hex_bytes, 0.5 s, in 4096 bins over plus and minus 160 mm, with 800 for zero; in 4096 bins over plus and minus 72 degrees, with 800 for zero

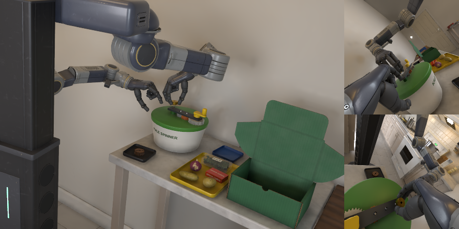R 77 520 1461, 0 100 0, -99 0 -13, 20, tips 15 29 125, 24 63 125, 6 65 126, -10 42 56, -22 41 51. L -8 556 1487, 60 76 -23, -71 65 28, 39, tips 15 -10 124, 15 -84 125, 6 -44 74, -10 -40 66, -21 -39 59. Base. Camera 1518, 5 37 93, 99 -12 0

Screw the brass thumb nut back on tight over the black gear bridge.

7F57F9896800800800F237F38017F68008008008037FD7F480080E7F780080080080080080080080080097B800800800800800800800800800800800800800800800800800800
